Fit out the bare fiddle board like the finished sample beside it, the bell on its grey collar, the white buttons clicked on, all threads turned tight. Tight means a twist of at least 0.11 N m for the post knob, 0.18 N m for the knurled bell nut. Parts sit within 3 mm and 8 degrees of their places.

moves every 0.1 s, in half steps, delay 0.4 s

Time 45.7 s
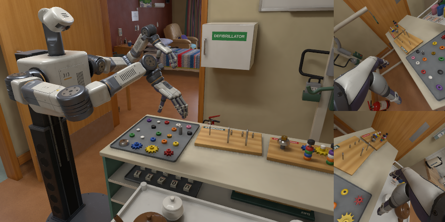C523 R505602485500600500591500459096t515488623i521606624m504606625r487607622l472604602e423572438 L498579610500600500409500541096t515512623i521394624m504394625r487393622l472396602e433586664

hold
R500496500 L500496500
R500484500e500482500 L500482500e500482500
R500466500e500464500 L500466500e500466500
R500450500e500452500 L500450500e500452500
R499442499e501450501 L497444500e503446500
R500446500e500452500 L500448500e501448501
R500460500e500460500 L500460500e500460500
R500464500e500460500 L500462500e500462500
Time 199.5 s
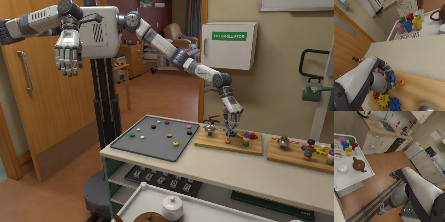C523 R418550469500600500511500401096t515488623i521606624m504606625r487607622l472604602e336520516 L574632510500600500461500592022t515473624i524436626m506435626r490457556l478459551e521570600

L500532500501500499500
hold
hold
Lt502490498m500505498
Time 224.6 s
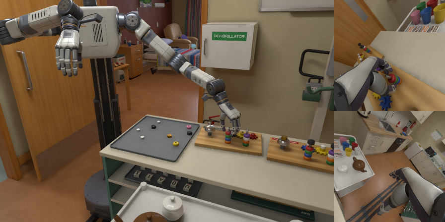C523 R418550469500600500511500401096t515488623i521606624m504606625r487607622l472604602e336520516 L574638511500600500435500576037t515479624i524427625m506427625r490460563l478461558e517574599

L468498525500538503500
L467506527501540501500
L466508528500542500500
L464508530500542500500
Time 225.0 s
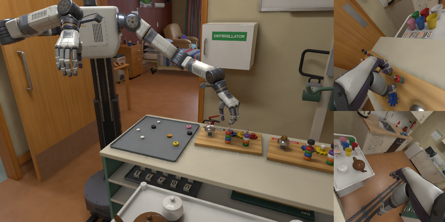C523 R418550469500600500511500401096t515488623i521606624m504606625r487607622l472604602e336520516 L570625513501600500444501583037t515479624i524427625m506427625r490460566l478461560e521570607

L464508530500540500500
L464508530500540500500
L464508530499540501500
L464508530500542503500
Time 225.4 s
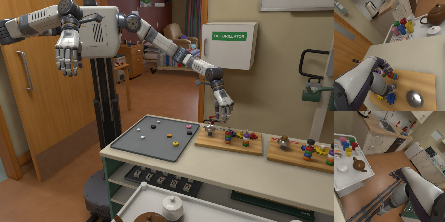C523 R418550469500600500511500401096t515488623i521606624m504606625r487607622l472604602e336520516 L564626519500600500470500595037t515479624i524427625m506427625r490460566l478461560e524567615

L464508530501542501500
L464506530500542500500
L463508531500540500500
L464508530500540500500
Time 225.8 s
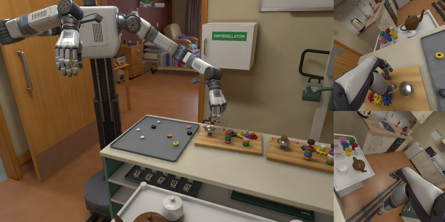C523 R418550469500600500511500401096t515488623i521606624m504606625r487607622l472604602e336520516 L556628525500600499497501600037t515479624i524427625m506427625r490460566l478461560e524565622

L464508530501540501500
L463508528501540501500
L463508528500540500500
L464508530500540500500
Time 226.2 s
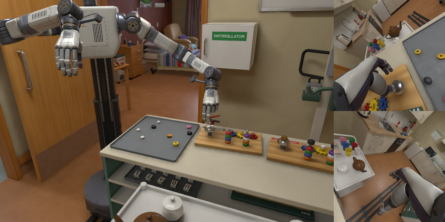C523 R418550469500600500511500401096t515488623i521606624m504606625r487607622l472604602e336520516 L549629531500600500526500596037t515479624i524427625m506427625r490460566l478461560e524565625

L466508528500540500500
L464508530501542501500
L464508530501542501500
L464508530500540500500
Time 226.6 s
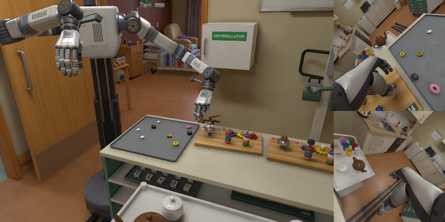C523 R418550469500600500510500401096t515488623i521606624m504606625r487607622l472604602e336520516 L541631537501600500553500585037t515479624i524427625m506427625r490460566l478461560e523565627

L456510536500534500500
L441512549500524500500
L427514561501512501500e487492561
L416518570e479492576
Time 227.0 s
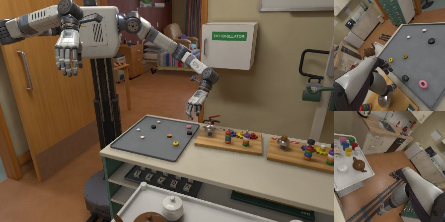C523 R418550469500600500510500401096t515488623i521606624m504606625r487607622l472604602e336520516 L534632543500600500575500566037t515479624i524427625m506427625r490460566l478461560e523565628

L411518573
L409520574499500501500
L409518574
L409520574
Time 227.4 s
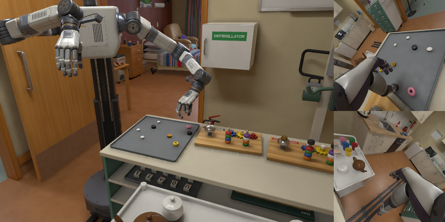C523 R418550469500600500511500401096t515488623i521606624m504606625r487607622l472604602e336520516 L521635553500600500584500554037t515479624i524427625m506427625r490460566l478461560e522564636

L411522573
L413530570
L431540554
L461552530
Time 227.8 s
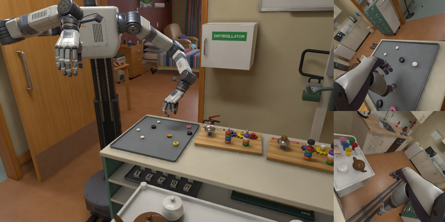C523 R418550469500600500511500401096t515488623i521606624m504606625r487607622l472604602e336520516 L503639568500600500584500554037t515479624i524427625m506427625r490460566l478461560e515563652

L486548512
L499530501
L501510499
hold
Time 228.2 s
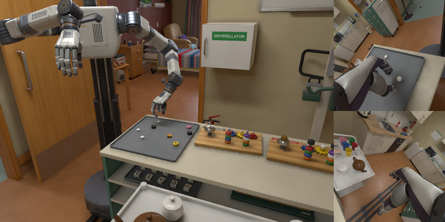C523 R417550469500600500511500401096t515488623i521606624m504606625r487607622l472604602e336520516 L487646581500600500584500554037t515479624i524427625m506427625r490460566l478461560e505563664

hold
hold
hold
L501512499t500498500m501501500
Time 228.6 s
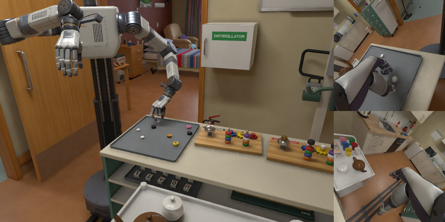C523 R418550469500600500510500401096t515488623i521606624m504606625r487607622l472604602e336520516 L487651581500600500584500554037t515479624i524427625m506427625r490460566l478461560e503566663

L501524499t501494499i499503500m500503499r500500498l501500499
L500528500t500499500i499500500m500501500r500499500l501500500
L499524499t500495500i499503500m500503500r500500499l500500499
L499518499t500501500i500501500m500500501r500500501l500500501
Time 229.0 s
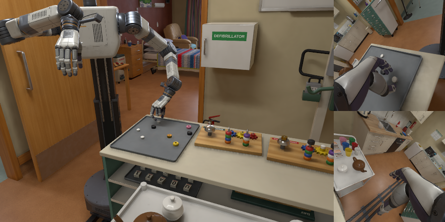C523 R418550469500600500511500401096t515488623i521606624m504606625r487607622l472604602e336520516 L486651581500600500584500554037t515479624i524427625m506427625r490460566l478461560e503566663

L500510500t500495499i500503499m500502499r500500499l500500499
Lt500499500i501500500m500501500r500500501l501500500
Lt500495499i500502500m500503499r500500499l500500499
Lt500501500i500499500m500500501r500500501l500500501
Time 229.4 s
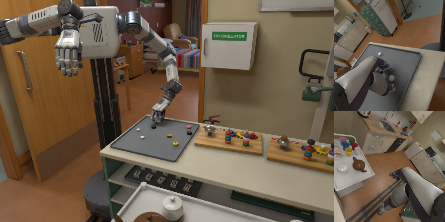C523 R418550469500600500510500401096t515488623i521606624m504606625r487607622l472604602e336520516 L486656581500600500584500554031t515475624i523429625m506430625r490460565l479461559e502568662

Lt500503501i500500501
hold
Lt500491501i500511501m500512500
Lt500495500i500506500m500504500
Lt500493499i500504499m500504499r500500499l500500499
Lt501490497i499505498m500505498r500500497l501500497
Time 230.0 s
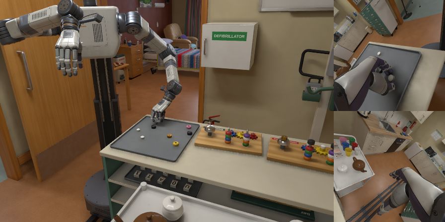C523 R418550469500600500511500401096t515488623i521606624m504606625r487607622l472604602e336520516 L487657581500600500584500554029t515474624i524430625m506431626r490460566l479461560e502569661

L503484497
L507456495r500500497
L529444486500492500500r500500497l501500497
L561454469500480500500t500492498
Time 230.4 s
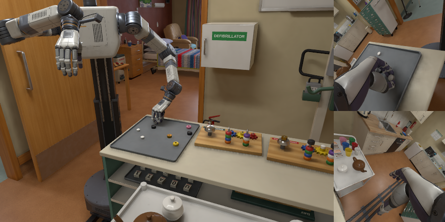C523 R418550469500600500511500401096t515488623i521606624m504606625r487607622l472604602e336520516 L487657581500600500584500554017t515468624i524437625m506436625r490460566l479461559e502569661

L585472456500472500500r500500497
L596482450500468500500r500500497l500500498
L599488450500468500500
L599490450501468499500r500499497l500500498
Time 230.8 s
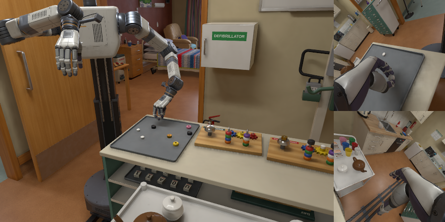C523 R418550469500600500511500401096t515488623i521606624m504606625r487607622l472604602e336520516 L490649579500600499582500557013t516467624i523439625m506438625r490460562l479461556e504565663

L589490454501472499500
L572492463500478500500
L546494477500486500500r499499499l500499499
L522498488
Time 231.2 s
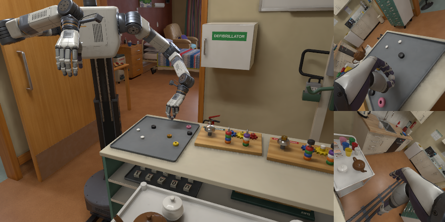C523 R418550469500600500510500401096t515488623i521606624m504606625r487607622l472604602e336520516 L510645569499600500567501574013t515467624i523439625m506438625r490460559l479461553e508566658

hold
L499500501499500499500r500498499l500499499
hold
hold
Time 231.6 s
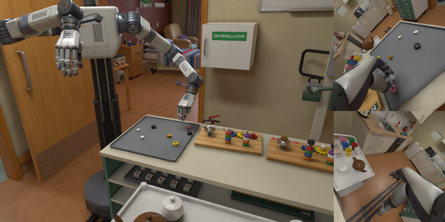C523 R418550469500600500510500401096t515488623i521606624m504606625r487607622l472604602e336520516 L523644563499600500556500583013t515467624i523439625m506438625r490459557l479460552e511568652

hold
R500504500
R500514500e500514500 L500498500e504504504
R500524500e500524500 Le507510507
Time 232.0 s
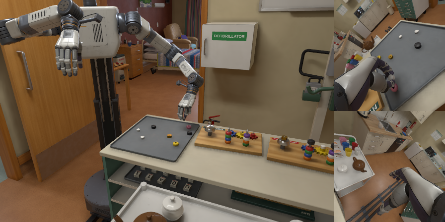C523 R418550469500600500511500401096t515488623i521606624m504606625r487607622l472604602e336520516 L523644563500600500556500583013t515467624i523439625m506438625r490457556l478459551e511568652

R500530500e500532500 Le509516508
R500532500e500534500 Le507518510
R500538500e500538500 Le507522510
R500538500e500538500 L500500500e507522510
R500534500e500534500 Le506520508
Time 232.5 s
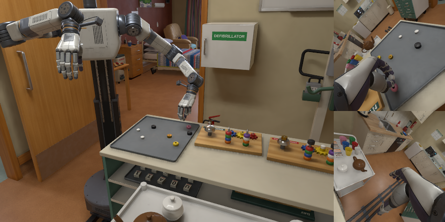C523 R418554469500600500511500401096t515488623i521606624m504606625r487607622l472604602e336523516 L523644563500600500556500583013t515467624i523439625m506438625r490457556l478459551e512569652

R500528500e500530500 Le505518507
R500522500e500522500 L500500500
R500512500e500514500 L500502500
Re500504500
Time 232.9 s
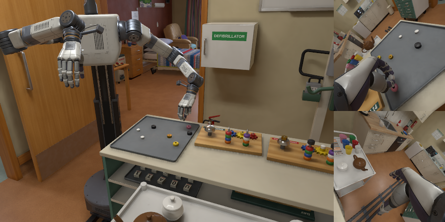C523 R418561469500600500511500401096t515488623i521606624m504606625r487607622l472604602e336530516 L523644563500600500556500583013t515467624i523439625m506438625r490457556l478459551e513573654

R500502500
hold
hold
hold
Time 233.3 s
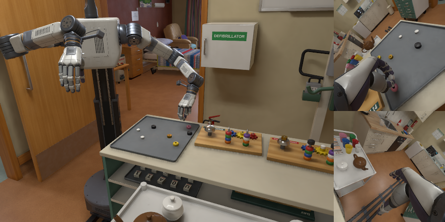C523 R418565469500600500510500401096t515488623i521606624m504606625r487607622l472604602e336535516 L523644563500600500556500583013t515467624i523439625m506438625r490457556l478459551e514576655

L511478494500498500500
L529456486500494500500
L557460471500486500500
L579480459501480501500
L593494450500478500500
